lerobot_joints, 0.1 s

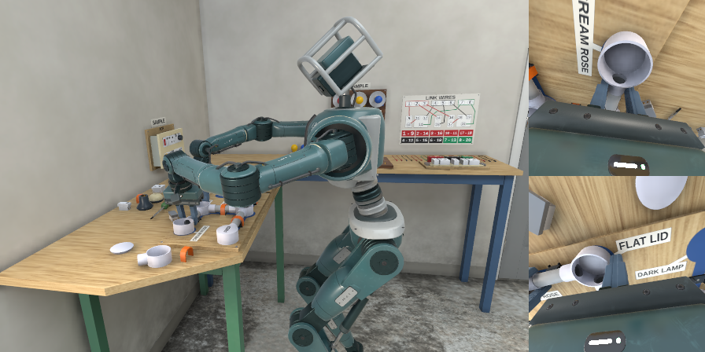R joints 93 -9 -101 52 -81 84 -120, 517 84 880, 0 -2 -100, 1 -100 2, 0. L joints 78 49 -78 88 -88 85 -50, 512 236 881, 0 -22 -98, 100 3 0, 29. Torso joints 338. Base. Camera 59 1099 1277, 22 -94 -26, -98 -21 -4
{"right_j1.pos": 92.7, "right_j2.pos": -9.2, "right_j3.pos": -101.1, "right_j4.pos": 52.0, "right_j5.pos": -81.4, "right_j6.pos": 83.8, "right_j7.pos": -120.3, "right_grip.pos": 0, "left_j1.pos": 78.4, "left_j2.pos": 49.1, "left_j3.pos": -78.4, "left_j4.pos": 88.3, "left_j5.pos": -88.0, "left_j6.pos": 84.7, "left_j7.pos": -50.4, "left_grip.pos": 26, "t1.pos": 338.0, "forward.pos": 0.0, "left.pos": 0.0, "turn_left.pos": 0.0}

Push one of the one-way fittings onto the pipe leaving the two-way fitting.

{"right_j1.pos": 92.3, "right_j2.pos": -10.1, "right_j3.pos": -100.7, "right_j4.pos": 51.4, "right_j5.pos": -81.2, "right_j6.pos": 82.8, "right_j7.pos": -120.4, "right_grip.pos": 0, "left_j1.pos": 78.1, "left_j2.pos": 47.5, "left_j3.pos": -78.2, "left_j4.pos": 88.6, "left_j5.pos": -87.6, "left_j6.pos": 83.7, "left_j7.pos": -49.2, "left_grip.pos": 0, "t1.pos": 337.7, "forward.pos": -0.1, "left.pos": 0.0, "turn_left.pos": 0.0}
